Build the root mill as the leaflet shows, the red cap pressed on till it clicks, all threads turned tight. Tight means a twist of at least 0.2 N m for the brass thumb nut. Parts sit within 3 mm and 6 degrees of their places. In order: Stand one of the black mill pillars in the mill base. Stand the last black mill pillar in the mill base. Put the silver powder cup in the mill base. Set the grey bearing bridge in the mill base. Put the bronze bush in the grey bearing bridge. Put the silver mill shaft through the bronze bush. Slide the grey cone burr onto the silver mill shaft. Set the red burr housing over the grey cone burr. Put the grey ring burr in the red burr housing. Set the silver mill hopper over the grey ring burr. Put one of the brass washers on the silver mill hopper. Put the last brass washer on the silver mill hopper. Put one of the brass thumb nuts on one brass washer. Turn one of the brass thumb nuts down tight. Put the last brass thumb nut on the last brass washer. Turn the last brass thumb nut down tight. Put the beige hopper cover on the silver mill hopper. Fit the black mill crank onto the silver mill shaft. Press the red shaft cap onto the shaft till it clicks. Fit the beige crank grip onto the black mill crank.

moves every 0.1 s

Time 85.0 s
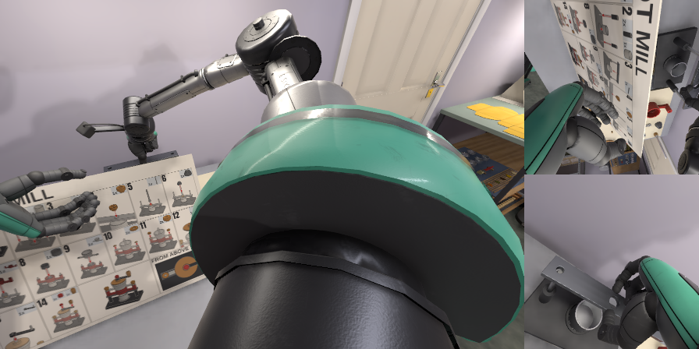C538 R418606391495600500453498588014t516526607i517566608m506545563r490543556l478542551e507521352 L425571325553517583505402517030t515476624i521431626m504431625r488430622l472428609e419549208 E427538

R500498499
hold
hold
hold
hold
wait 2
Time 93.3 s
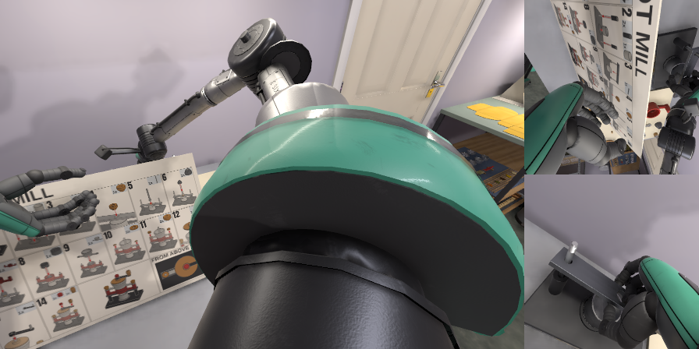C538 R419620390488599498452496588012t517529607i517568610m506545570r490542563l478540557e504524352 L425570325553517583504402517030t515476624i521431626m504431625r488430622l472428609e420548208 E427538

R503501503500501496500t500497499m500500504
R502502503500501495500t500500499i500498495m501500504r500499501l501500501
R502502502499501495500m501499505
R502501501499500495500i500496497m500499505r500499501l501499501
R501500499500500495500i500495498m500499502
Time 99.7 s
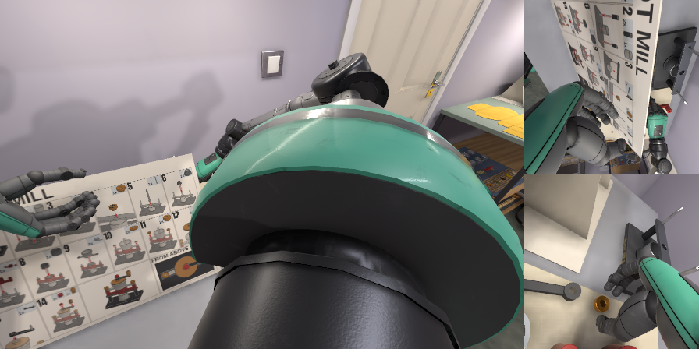C538 R465629386500600500404500471036t515521624i524572625m506572625r490540566l478539560e539534350 L425570326553517583505402517030t515476624i521431626m504431625r488430622l472428609e419549208 E427538

R497504500
R496509501
R496512501
R497511500
R499507500
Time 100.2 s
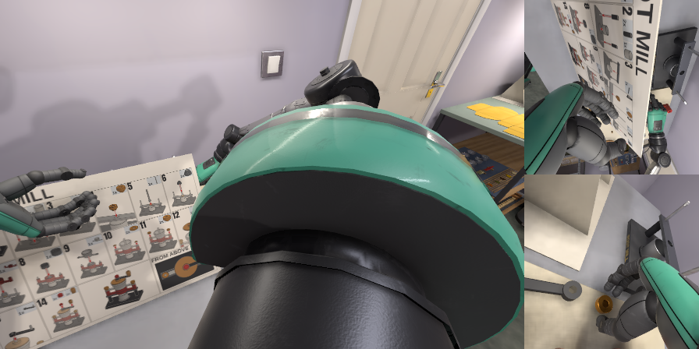C538 R463634386500600500404500471036t515521624i524572625m506572625r490540566l478539560e537537351 L425570325553517583505402517030t515476624i521431626m504431625r488430622l472428609e419549208 E427538

hold
hold
hold
R500500500t500505500i500495500m500495500
hold
Rt500505500i500494500m500495500
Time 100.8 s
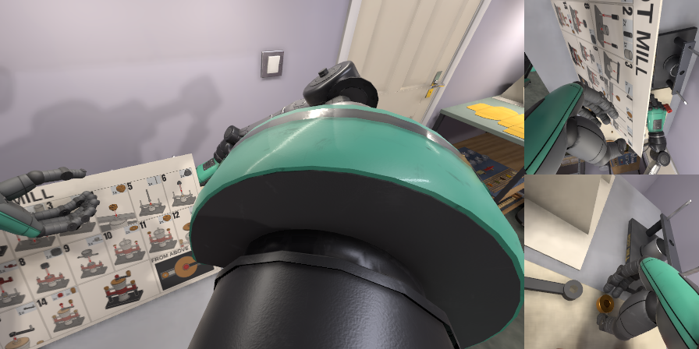C538 R463634386500600500404500471028t515525624i524568626m506568625r490540566l478539560e537537351 L425570326553517583505402517030t515476624i521431626m504431625r488430622l472428609e419549208 E427538

Rt500504500i500494500m500495500
Rt500504500i500494500m500495500
Rt500501500i500497500m500495500
Rt500499500i500500499m500495500
Rm500495500
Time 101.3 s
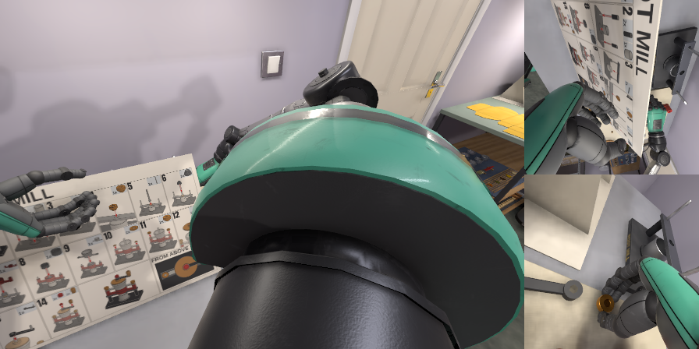C538 R463634386500600500404500471021t515526625i524564626m506561625r490540566l478539560e537537351 L425570326553517583505402517030t515476624i521431626m504431625r488430622l472428609e419549208 E427538

Rm500495500
Rt500504499i500499500m500499499
Rt501509498i499497499m500498498r500500498l501500499
Rr500500497l501500497
Ri499496499r500500497
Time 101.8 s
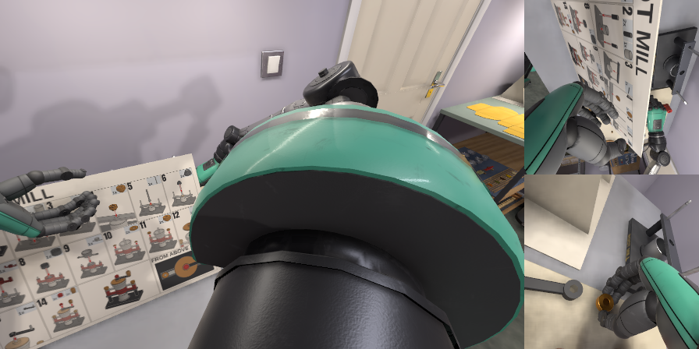C538 R463634386500600500404500471018t515528624i524564625m506558625r490540564l479539558e537537351 L425570326553517583505402517030t515476624i521431626m504431625r488430622l472428609e419549208 E427538

Rt500508498m500497499r500500497l501500497
Rt500509498i499495499m500496499r500500497
Rr500500497l501501498
Rt501510498i499494499m500496498r500500497l500500498
Rm500495498l500500498
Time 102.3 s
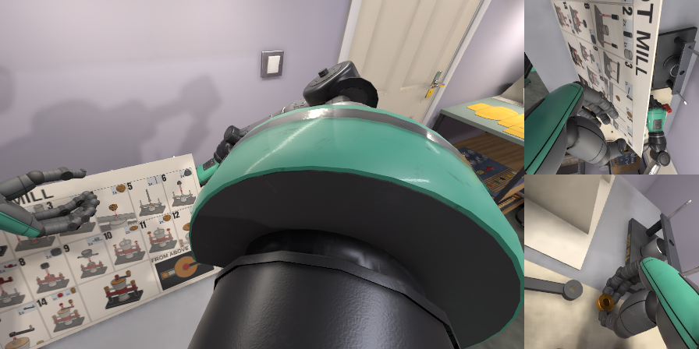C538 R463634386500600500404500471017t515529624i523563625m506558625r490540560l479540554e537537351 L425570326553517583505402517030t515476624i521431626m504431625r488430622l472428609e419549208 E427538

Rr500501497l500500498
Rt501511497l500501498
R500498500
R500496500r500501499l500501499
R500492499i500493498l500501499
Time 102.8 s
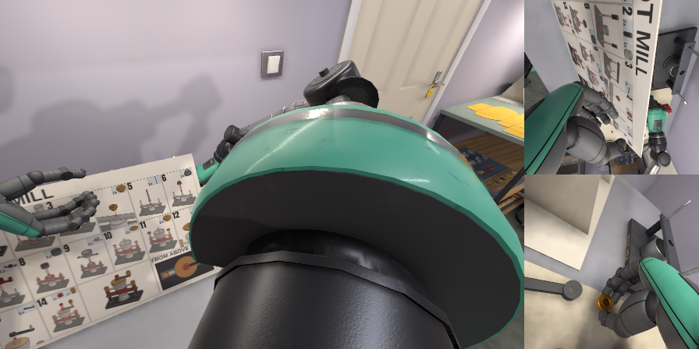C538 R463634386500600500404500471017t515529624i523563626m507558625r490541557l478540552e537537351 L425570325553517583505402517030t515476624i521431626m504431625r488430622l472428609e419549208 E427538

R500488499t501512497r500501499
R500487499i499493498r499501499l500501499
R500490500l500501500
R500494500t502512497r500501499
Rm499494498
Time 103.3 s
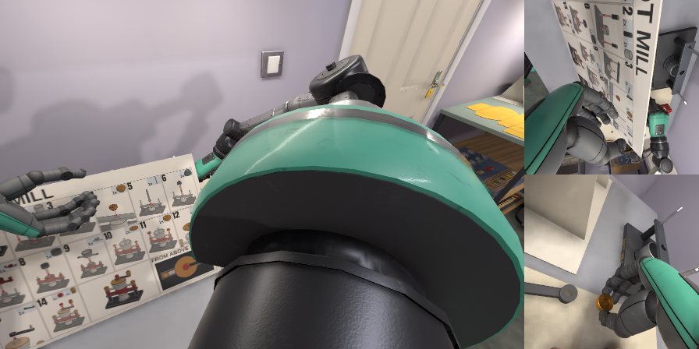C538 R463629386500600500404500471016t514529624i524563625m507558625r490543556l478542551e539535351 L425570326553517583505402517030t515476624i521431626m504431625r488430622l472428609e419549208 E427538

Rt502513496m499494497
hold
hold
R499493500500501500500
R496486500500502500500
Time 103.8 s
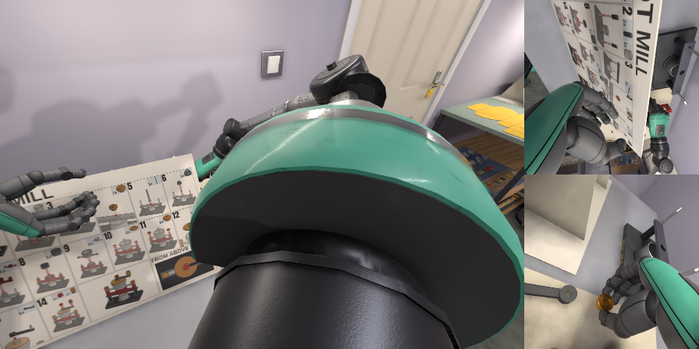C538 R463628386500600500404500471016t515530624i524563626m506557625r490543556l478542551e539534351 L425570325553517583505402517030t515476624i521431626m504431625r488430622l472428609e419549208 E427538

R489478501501507500500
R482474502501513500500
R474472503500517500500i499492497m500495498
R468473504500518501500
R463476505500519501500
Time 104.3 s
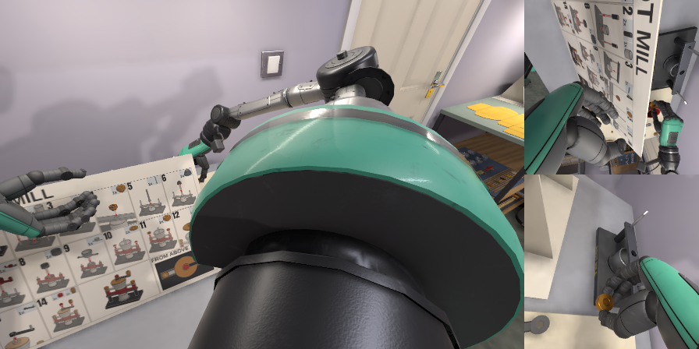C538 R453616388500600501400500493016t515529624i524563625m506557625r490543556l478542551e540531350 L425570326553517583505402517030t515476624i521431626m504431625r488430622l472428609e419549208 E427538

R461479505501519501500
R460482504501519500500
R460485504500519500500
R459489505500520501500
R459494506501519501500
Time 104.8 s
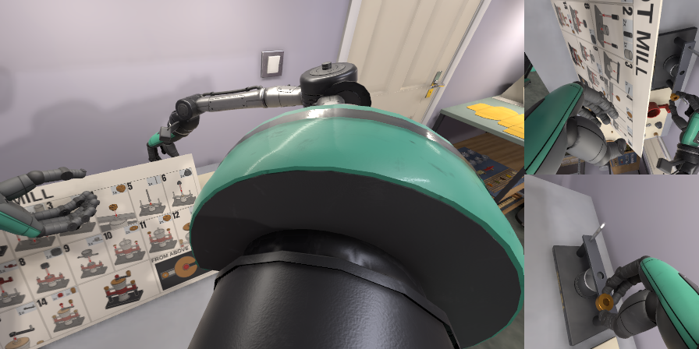C538 R433607390500600501404499527016t515530624i524563625m506557625r490543556l478542551e532538353 L425570326553517583505402517030t515476624i521431626m504431625r488430622l472428609e419549208 E427538

R463502505501517501500
R470509504501514501500
R481513503501508500500
R490513501501503500500
R497509500
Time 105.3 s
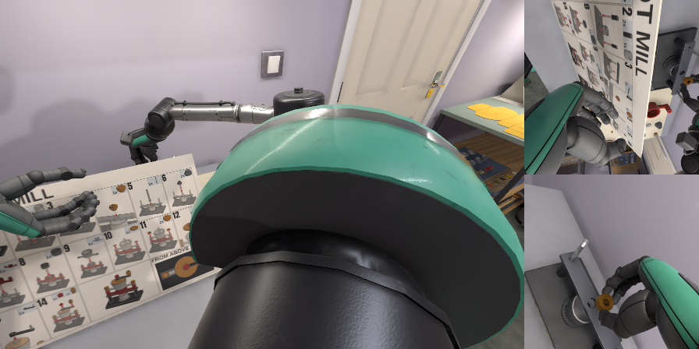C538 R420611393499600502411498545016t515530624i524563625m506557625r490543556l478542551e521549353 L425570325553517583505402517030t515476624i521431626m504431625r488430622l472428609e420549208 E427538

hold
hold
hold
R500500500
R499501500
R499502499499500500500
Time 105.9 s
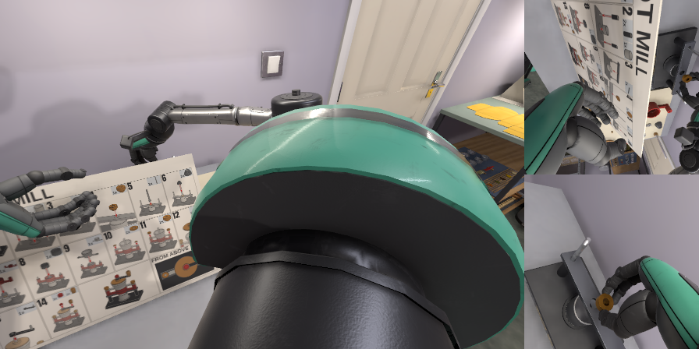C538 R419612392499600502411498545016t515530624i524563625m506557625r490543556l478542551e520549353 L425570325553517583505402517030t515476624i521431626m504431625r488430622l472428609e419549208 E427538

R499502499498500500500
R499502500498500499500
R499502500
R499502499498500500500
R499502499498500500500
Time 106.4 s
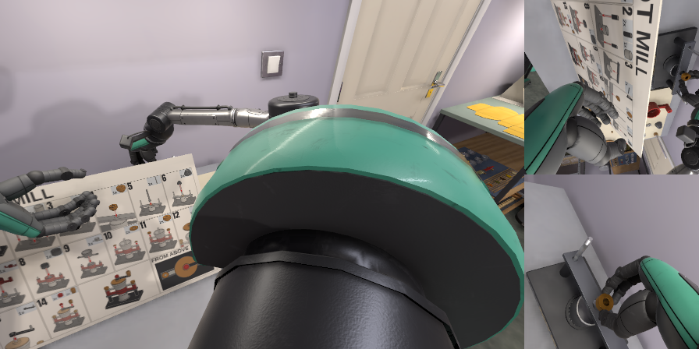C538 R418614392500600498411500545016t515530624i524563625m506557625r490543556l478542551e519550353 L425570326553517583505402517030t515476624i521431626m504431625r488430622l472428609e419549208 E427538

R499503499e497499500
R499503500499500500500e498497500
R500504500e498500500
R500505500
R500505499
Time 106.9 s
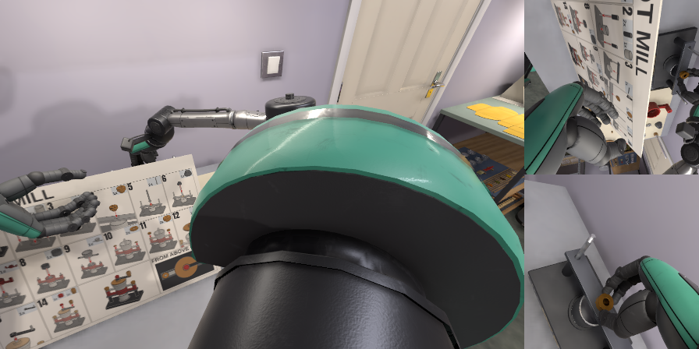C538 R418616392500600497411501545016t515530624i524563625m506557625r490543556l478542551e518551353 L425571326553517583505402517030t515476624i521431626m504431625r488430622l472428609e419549208 E427538

R500504500
R500505500
R500504500
R500500500t502513497i498492498m500496499
hold
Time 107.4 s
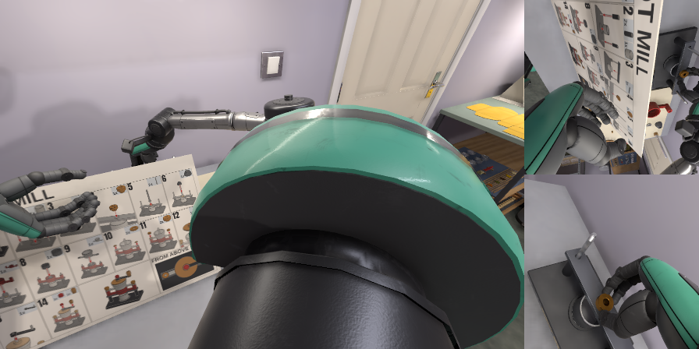C538 R418617392500600497411501545016t515529624i524563625m506557625r490543556l478542551e517552353 L425571326553517583505402517030t515476624i521431626m504431625r488430622l472428609e419549208 E427538

R500500500
hold
hold
hold
Rm500497498
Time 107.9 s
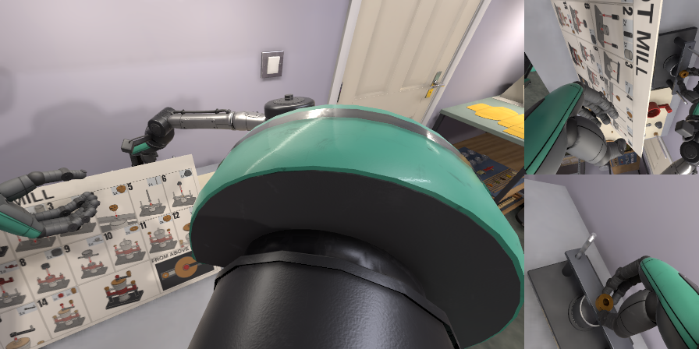C538 R418617392500600497411501545016t515529624i524563625m506557625r490543556l478542551e517552353 L425571326553517583505402517030t515476624i521431626m504431625r488430622l472428609e419549208 E427538

Rt501506499i499496499m500498499
R501500499t500499500i500501500m500500501
Rm500501500
Rt500499500i500502500m500502500
Rt500498500i500502500m500503500
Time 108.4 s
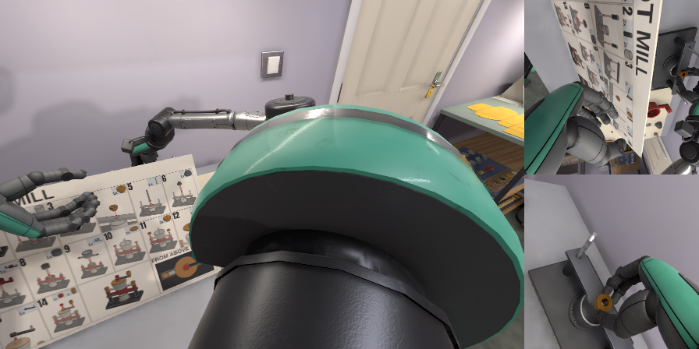C538 R418617392500600497411501545020t515527625i524564625m506559625r490543556l478542551e518551353 L425571326553517583505402517030t515476624i521431626m504431625r488430622l472428609e419549208 E427538

R500500500t500497500i500504500m500504500
Rt500494500i500509500m500514500r500499502l500500502
Rt500496500i500509500m500515500r500498506l501498505
Ri500508500m500509500r500499505l501497505
Ri500502500m500501500l501498505
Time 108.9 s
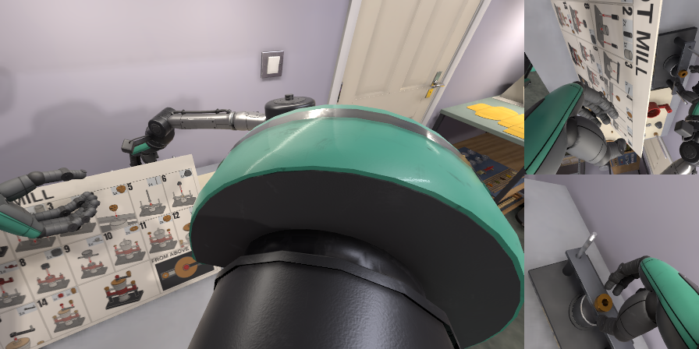C538 R418617392500600497411501545038t514522624i524575625m506574625r490541561l479539556e518551353 L425571326553517583505402517030t515476624i521431626m504431625r488430622l472428609e419549208 E427538

Rt501500500i500498500m500498500r500498504l500500503
Ri500496500l500500502
Rr500499503l500500502
hold
R500497500r500501501
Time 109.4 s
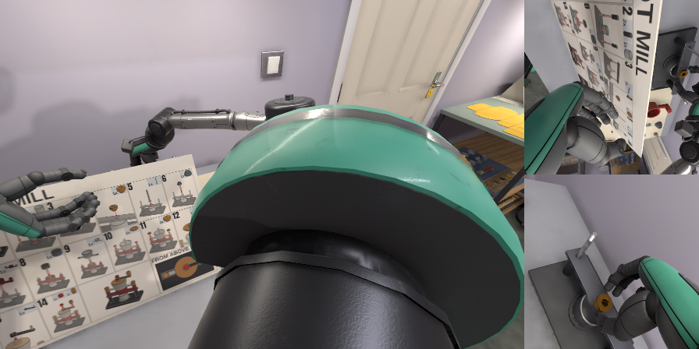C538 R418617392500600497411501545035t515522624i524571625m506572625r490540565l478539559e518551353 L425571326553517583505402517030t515476624i521431626m504431625r488430622l472428609e419549208 E427538

R500493500
R500489500r500500501
R500488500
R500491500
hold
